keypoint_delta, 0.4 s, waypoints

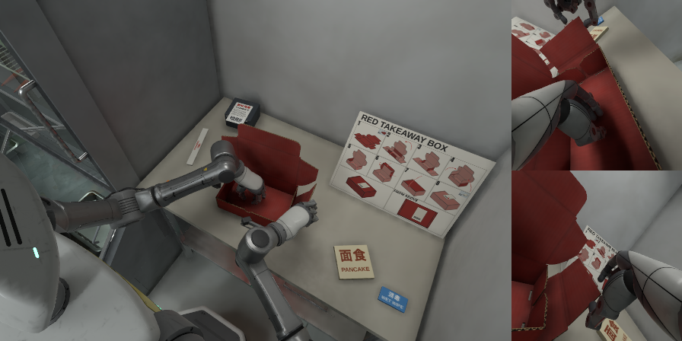R 139 899 449, 44 84 32, 67 -55 49, 27, tips 15 21 122, 17 81 123, 7 47 80, -11 44 71. L -43 1006 582, -13 99 4, -96 -13 23, 21, tips 16 -32 134, 25 -70 135, 6 -70 135, -12 -70 132. Base. Camera 1827, -2 82 58, 100 2 0

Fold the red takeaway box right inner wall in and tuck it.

R504501504497496511479514498t500504500i500501501m499500500r500500499 L498515498487496502503501497t500500500i504483503m500500500 B500500500
